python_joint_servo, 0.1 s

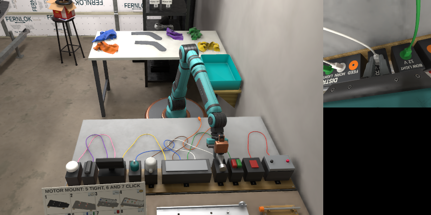R joints -19 13 95 -11 37 18, 870 246 57, 58 7 -81, -13 99 0, 13. Camera 1806 1 1209, -76 -6 -65, -9 100 1
arm.servo_j([-0.326, 0.228, 1.659, -0.198, 0.638, 0.315])
arm.gripper.move(0.013)

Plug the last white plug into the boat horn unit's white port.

arm.servo_j([-0.325, 0.226, 1.665, -0.197, 0.632, 0.314])
arm.gripper.move(0.000)
